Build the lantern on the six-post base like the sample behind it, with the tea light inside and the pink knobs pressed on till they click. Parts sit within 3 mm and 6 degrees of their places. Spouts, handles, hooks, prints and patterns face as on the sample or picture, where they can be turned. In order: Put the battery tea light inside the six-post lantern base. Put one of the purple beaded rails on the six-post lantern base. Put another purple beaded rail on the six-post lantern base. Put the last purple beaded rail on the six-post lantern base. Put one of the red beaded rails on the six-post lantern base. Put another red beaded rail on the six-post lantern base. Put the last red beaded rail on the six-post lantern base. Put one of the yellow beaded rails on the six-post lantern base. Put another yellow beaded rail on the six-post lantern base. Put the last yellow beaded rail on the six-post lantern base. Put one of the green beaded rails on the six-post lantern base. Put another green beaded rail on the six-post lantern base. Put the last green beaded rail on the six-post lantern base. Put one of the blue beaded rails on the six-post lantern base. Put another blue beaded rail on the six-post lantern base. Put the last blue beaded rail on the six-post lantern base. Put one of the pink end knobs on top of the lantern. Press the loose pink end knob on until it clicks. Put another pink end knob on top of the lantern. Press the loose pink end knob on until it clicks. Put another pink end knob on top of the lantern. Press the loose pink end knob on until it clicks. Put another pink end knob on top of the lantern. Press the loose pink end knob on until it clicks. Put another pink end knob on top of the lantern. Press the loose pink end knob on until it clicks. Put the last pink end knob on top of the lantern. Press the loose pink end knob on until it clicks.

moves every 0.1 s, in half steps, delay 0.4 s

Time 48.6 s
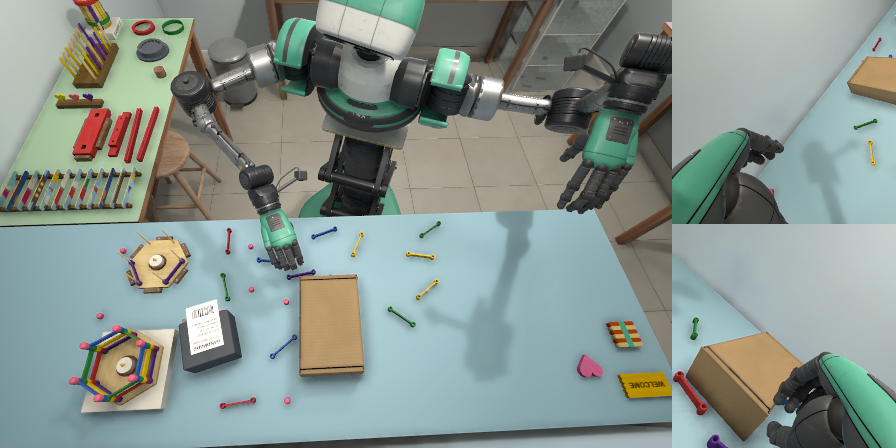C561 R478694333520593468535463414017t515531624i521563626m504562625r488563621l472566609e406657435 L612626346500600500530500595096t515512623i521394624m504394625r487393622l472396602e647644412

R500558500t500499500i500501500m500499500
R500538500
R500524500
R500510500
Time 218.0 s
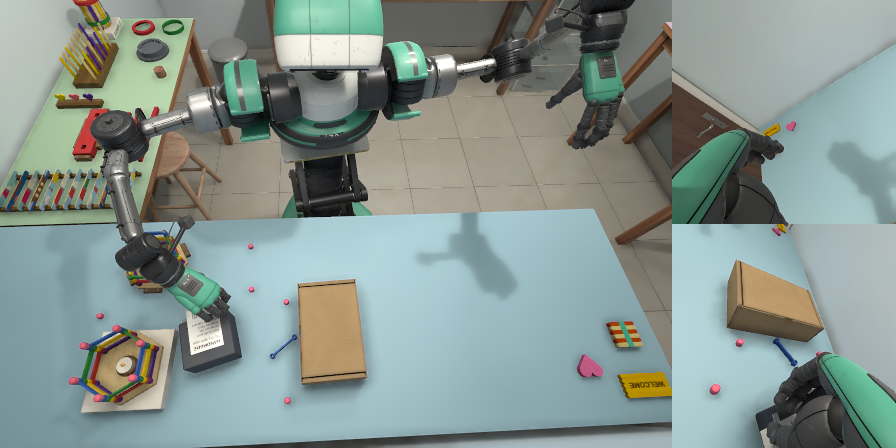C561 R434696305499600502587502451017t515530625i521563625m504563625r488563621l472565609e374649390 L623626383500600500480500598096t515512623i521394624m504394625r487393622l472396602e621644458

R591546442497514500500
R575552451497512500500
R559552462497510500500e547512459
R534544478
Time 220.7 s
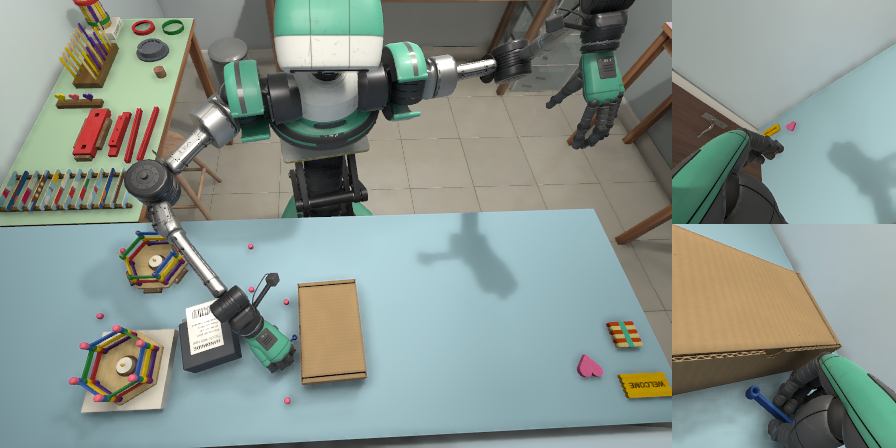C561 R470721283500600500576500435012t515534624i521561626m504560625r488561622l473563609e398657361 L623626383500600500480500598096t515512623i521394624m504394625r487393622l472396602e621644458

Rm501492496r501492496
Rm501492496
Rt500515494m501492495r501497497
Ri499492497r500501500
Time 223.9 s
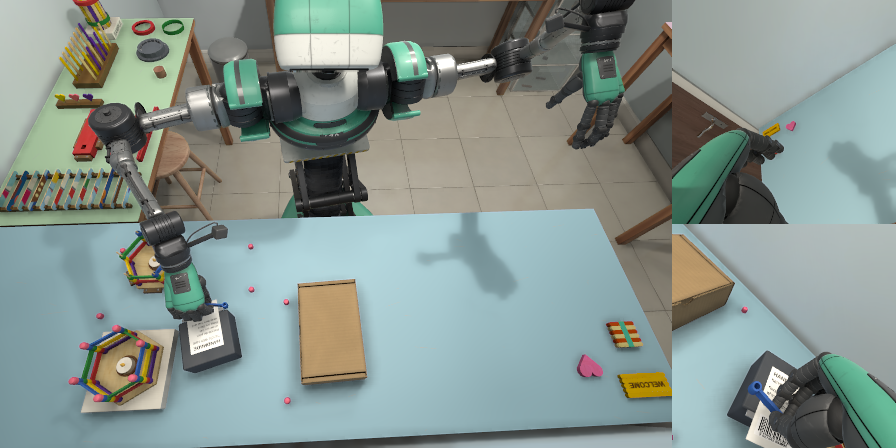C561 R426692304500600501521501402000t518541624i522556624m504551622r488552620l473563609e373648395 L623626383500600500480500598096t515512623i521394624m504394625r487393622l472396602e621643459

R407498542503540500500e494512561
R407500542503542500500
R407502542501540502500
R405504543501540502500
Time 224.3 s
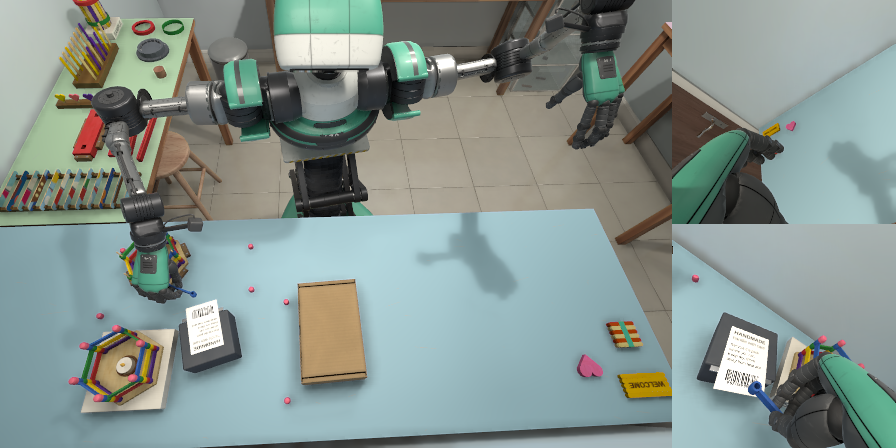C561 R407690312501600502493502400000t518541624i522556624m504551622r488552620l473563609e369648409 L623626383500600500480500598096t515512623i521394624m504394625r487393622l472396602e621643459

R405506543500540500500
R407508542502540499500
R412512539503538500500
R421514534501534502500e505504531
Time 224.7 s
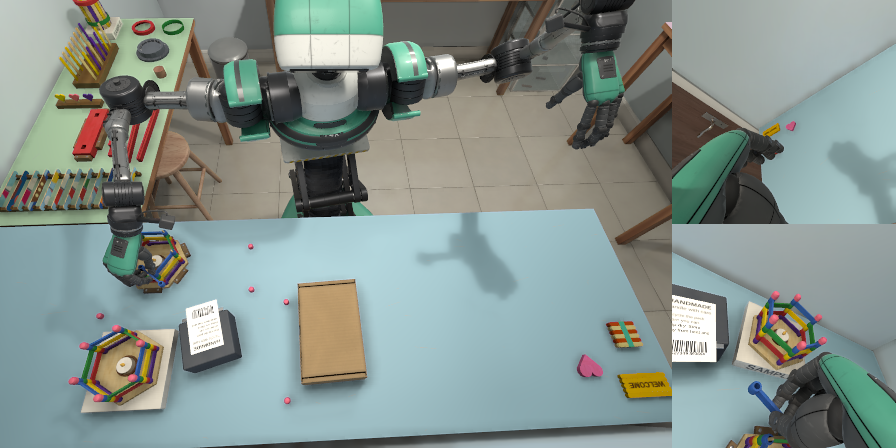C561 R388690321501600503465503406000t518541624i522556624m504551622r488552620l473563609e368650422 L623626383500600500480500598096t515512623i521394624m504394625r487393622l472396602e621643458

R443516526500526500500e504506519
R463516517500516500500
R483510507
R494506505501502502500
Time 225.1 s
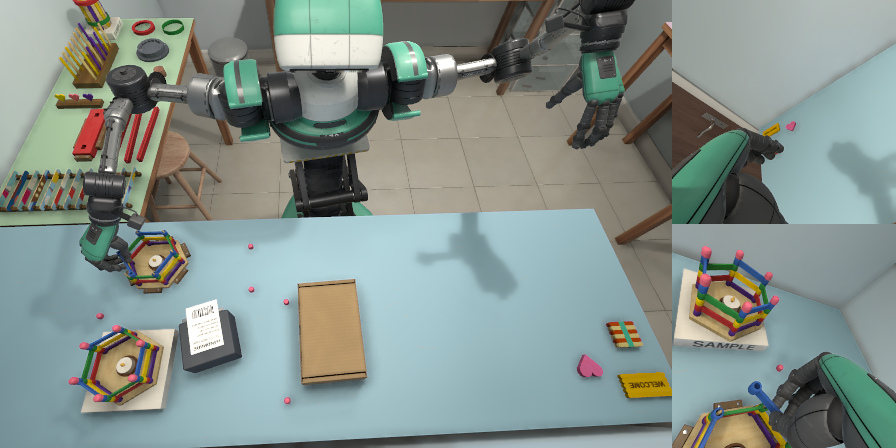C561 R370692329503600503441504419000t518541624i522556624m504551622r488552620l473563609e369650431 L623626383500600500480500598096t515512623i521394624m504394625r487393622l472396602e621644458

hold
hold
hold
R500504500498500497500
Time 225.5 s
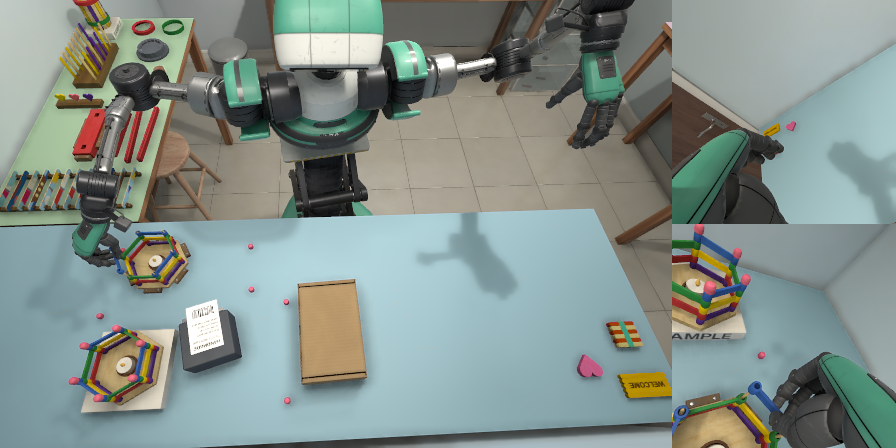C561 R363695332503600503433504426000t518541624i522556624m504551622r488552620l473563609e370650435 L623626383500600500480500598096t515512623i521394624m504394625r487393622l472396602e621643459

R497510500495498494500
R497512500
R500510500
R502510499
R500514500
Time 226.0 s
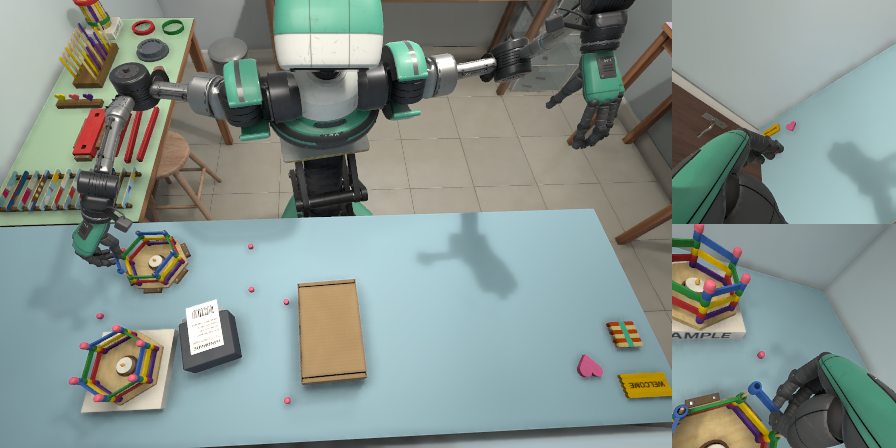C561 R363695332503600502433504426000t518541624i522556624m504551622r488552620l473563609e370650435 L623626383500600500480500598096t515512623i521394624m504394625r487393622l472396602e621643459

R500524500
R500530500
R500526500
R500514500
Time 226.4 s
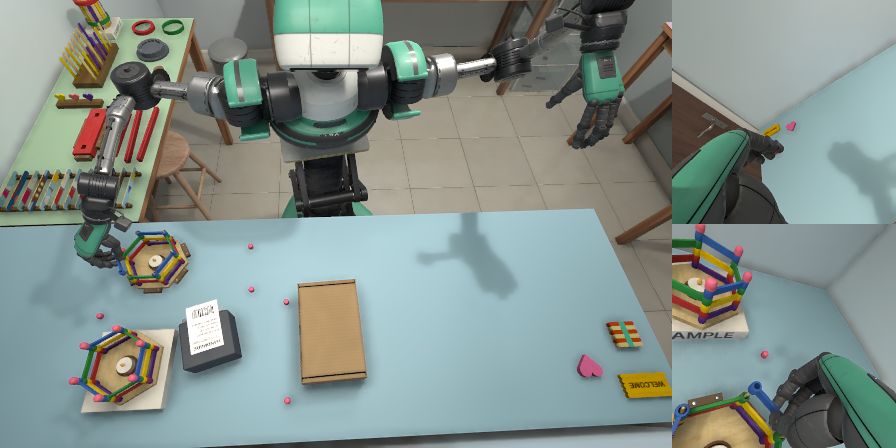C561 R363698332506600501434504425000t518541624i522556624m504551622r488552620l473563609e370651436 L623626383500600500480500598096t515512623i521394624m504394625r487393622l472396602e621643459

hold
hold
R500500500
hold
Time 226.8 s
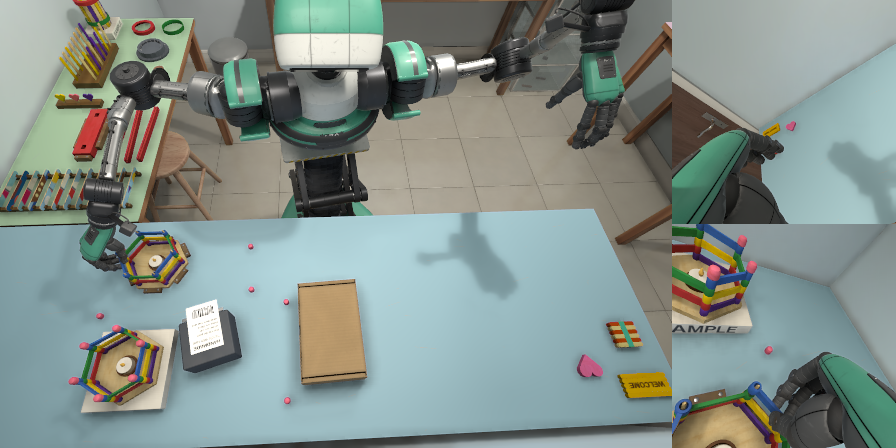C561 R363703332506600501434504425000t518541624i522556624m504551622r488552620l473563609e370650436 L623626383500600500480500598096t515512623i521394624m504394625r487393622l472396602e621643459

hold
Rt500507497i500496498m500499500
Rt500501500i500499500m500499500
Rt500499500i500501500m500501500r500501500l500501500
Rt500499500i500502500m500502499r500502500l500502500
Rt500498500i500502500r500503500l500503500
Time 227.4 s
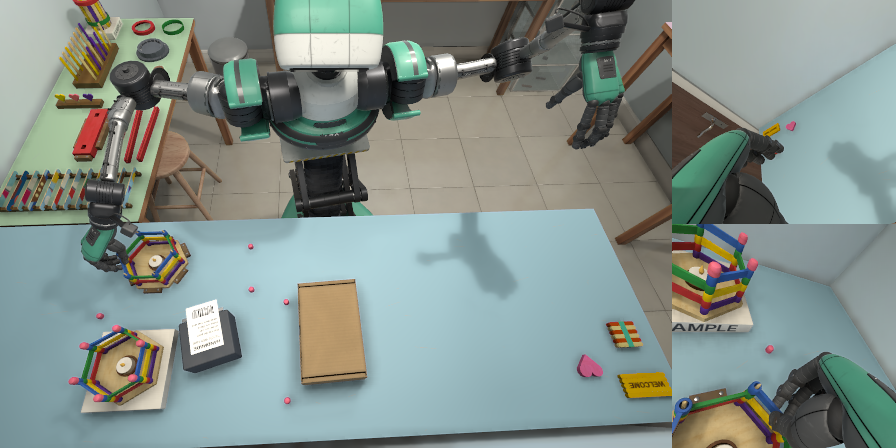C561 R363704332506600501434504425000t518541624i522556624m504551622r488552620l473563609e370650436 L623626383500600500480500598096t515512623i521394624m504394625r487393622l472396602e621643459

Rt500498500i500503500m500503500r500504500l500504500
Rt499493500i500505501m500506502r500507501l500504500
Rt498494500i499504501m500507503r500507502l500502500
Rt498495500m500506502l500499500
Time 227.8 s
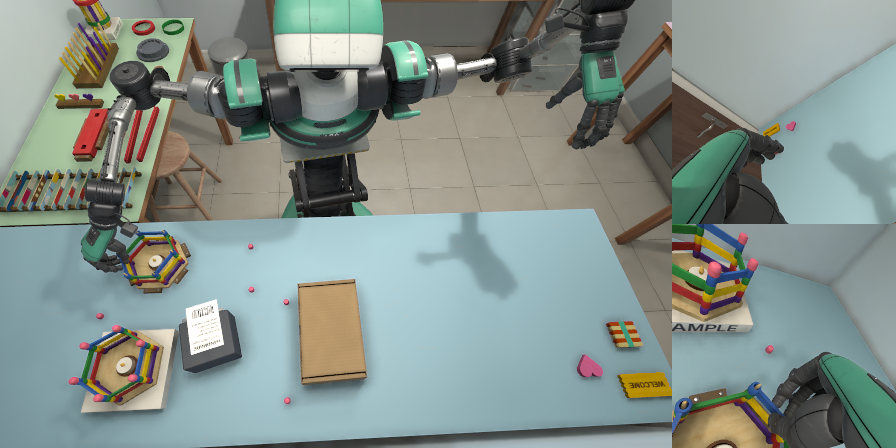C561 R363704332506600501434504425002t518539624i522558624m503553622r488554620l473564609e370650436 L623626383500600500480500598096t515512623i521394624m504394625r487393622l472396602e621643459

Ri499500500m500504501r500503501l500497500
Rm500502501
R498500497t499499500
R496492498
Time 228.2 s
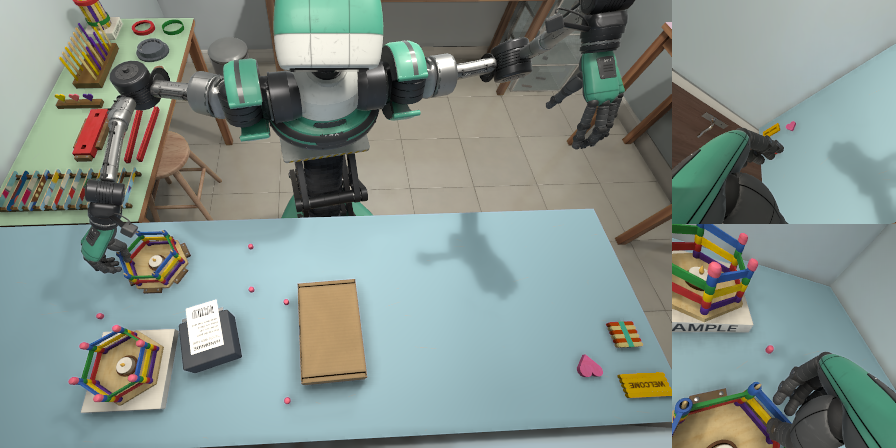C561 R363704332506600501434504425014t516533624i522563625m503560624r488561621l473568609e370650436 L623626383500600500480500598096t515512623i521394624m504394625r487393622l472396602e621643459

R499478498
R500466500
R502466503e501506502
R502476503
R502488503
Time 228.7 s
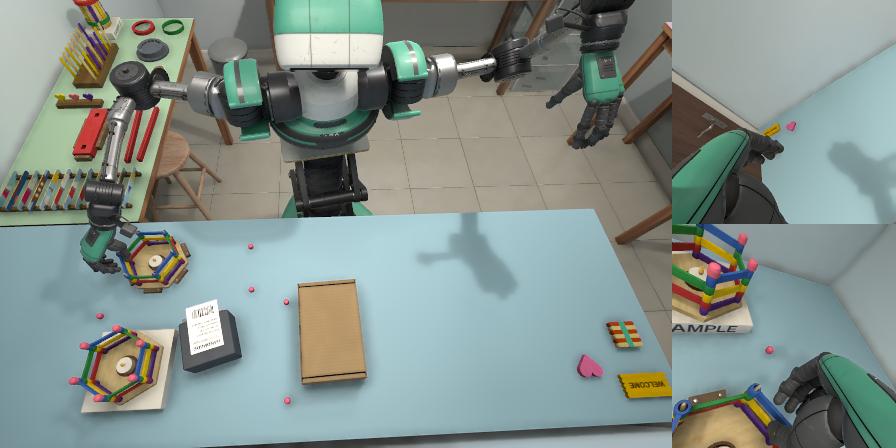C561 R363703332506600501434504425016t515531624i521563625m503563625r488563622l473565609e370650435 L623626383500600500480500598096t515512623i521394624m504394625r487393622l472396602e621643459

hold
hold
hold
Rt500498500i500502500m501501500
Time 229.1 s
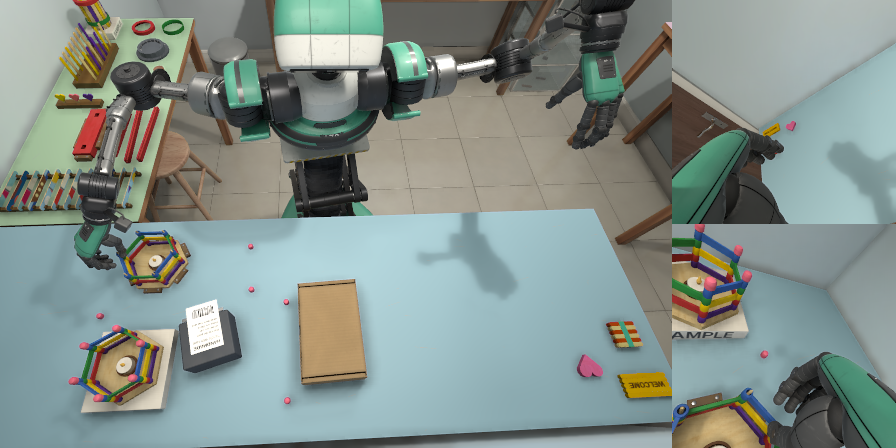C561 R363697332506600501434504425017t515531624i521563625m503563625r488563622l473565609e370651436 L623626383500600500480500598096t515512623i521394624m504394625r487393622l472396602e621644458

Rt500490502i500513503m501507502r500496497l500499500
Rt500475503i501528503m501521503r501482484l503488495
Rt500464500i502533500m501533502r502476465l507475479
Rt500467497i502529496m502535499r502482456l507474460
Rm502524497r501494465l503487459
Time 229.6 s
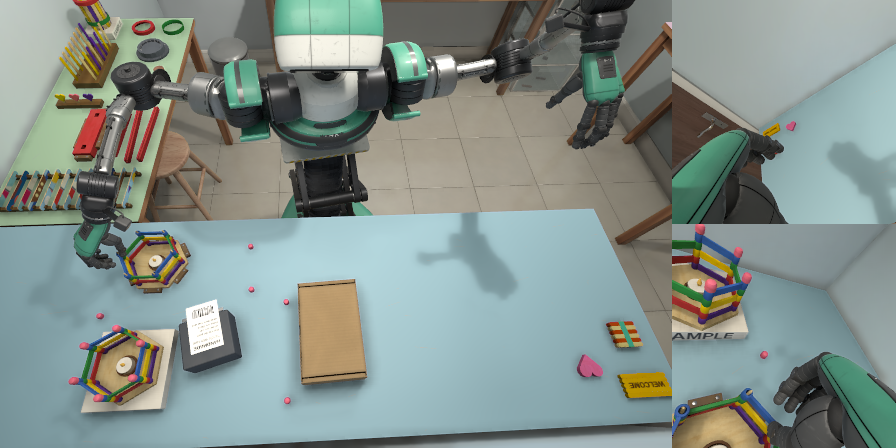C561 R363697332506600501434504425018t515530624i521564625m504563625r488563621l473565609e370651436 L623626383500600500480500598096t515512623i521394624m504394625r487393622l472396602e621644458

hold
Rr500503493l500502492
Rr500501496l500500498
Rr500501497l500500498
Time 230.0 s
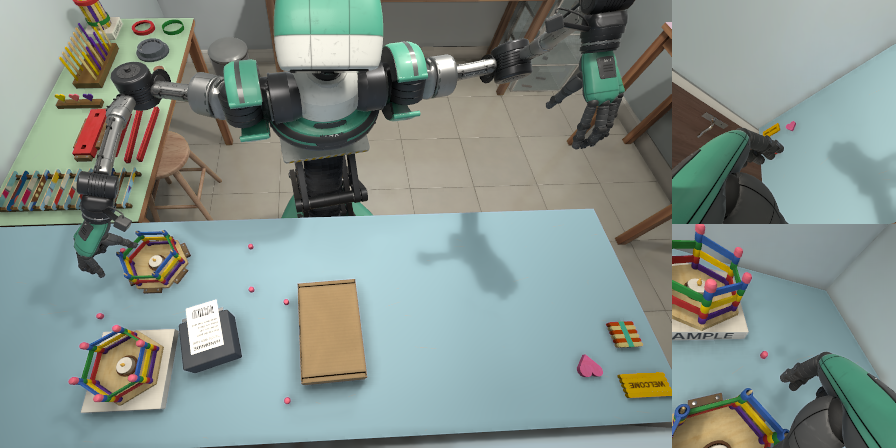C561 R363697332506600501434504425091t515493625i523600626m506599627r490538580l479537579e370651436 L623626383500600500480500598096t515512623i521394624m504394625r487393622l472396602e621644458

R497492495t500510501i500494501m500495500r500500498
R491476484500498500500t500516502i500489501m500489500
R481472460500492503500t500515501i500488501m500488500l500500499
R467482430498488504500t500512500i500489500m500488500
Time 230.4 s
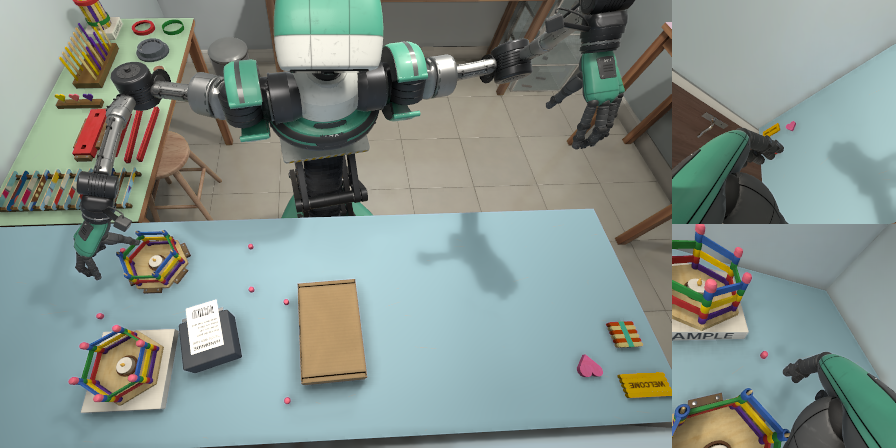C561 R363697332506600501434504425096t515488623i524605624m506606625r490540568l479539562e370651436 L623626383500600500480500598096t515512623i521394624m504394625r487393622l472396602e621644458

R457504410499486506500t500511500i500489500m500488500
R453528403499484506500t500513500i500490500m500488500
R457552410499486506500t500514500i500490500m500488500
R462570424498488504500i500489500m500488500
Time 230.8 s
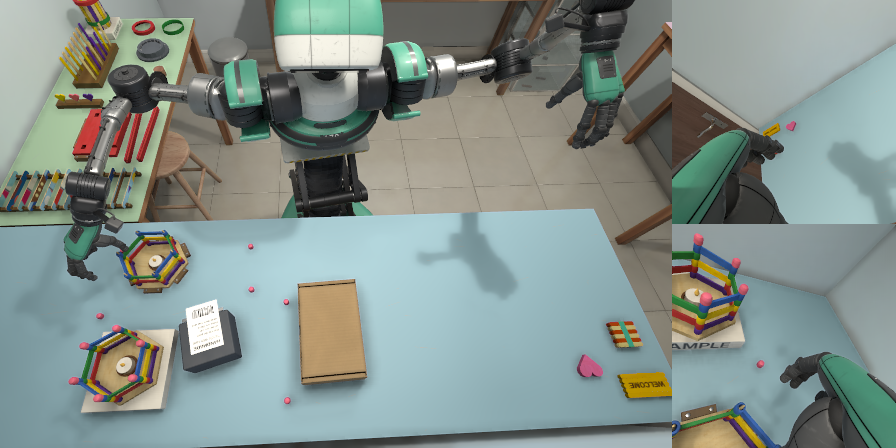C561 R360693327505600501436504423076t515503625i523593626m506595625r490540566l479539560e369651433 L623626383500600500480500598096t515512623i521394624m504394625r487393622l472396602e621644458

R471576442496490505500t500509500i500489500m500488500
R479574464t500507500i500488500m500488500
R489560481t501504499i500497499m500497499r500500499
R495542494498498501500t501500500i500497500m500498500r500500499
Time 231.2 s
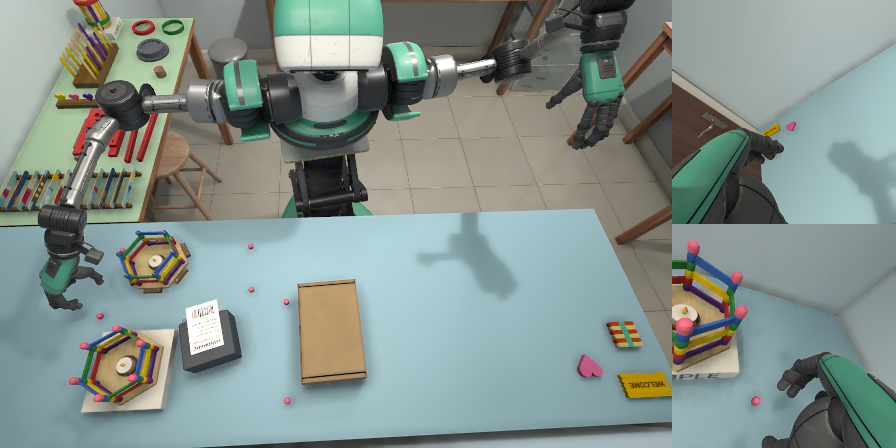C561 R352699309502600501444502417047t515518625i523580626m506580626r490540566l478539560e368649416 L623626383500600500480500598096t515512623i521394624m504394625r487393622l472396602e621644458

R499524498t500501500i500498500m500498500
Rt500509498i500492499m500493499r500500499l501501498
Rt500501500i500498500m500498500r500500501l501500500
Rt500504499i500497499m500498499r500500501
